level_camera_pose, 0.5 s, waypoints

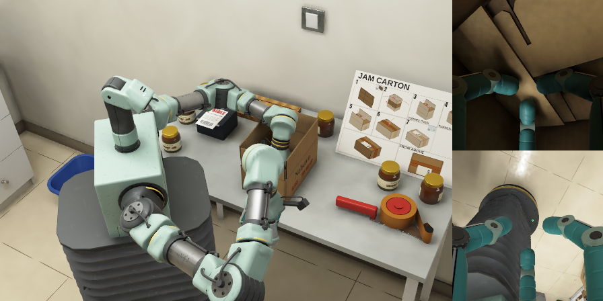R 21 1080 925, 0 100 0, -64 0 -77, 40, tips 0 -28 146, 24 14 147, -24 14 147. L 61 1367 1385, -18 95 -24, 50 30 81, 22, tips 0 19 133, 16 -10 133, -16 -9 133. Base. Camera 1380, -5 65 75, 100 7 0
R505770481500600500436500423040t500500500i500500500m500500500 L515842596482595476550530581022t500500500i500500500m500500500 B500500500

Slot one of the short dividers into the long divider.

L513834593474590464547544576022
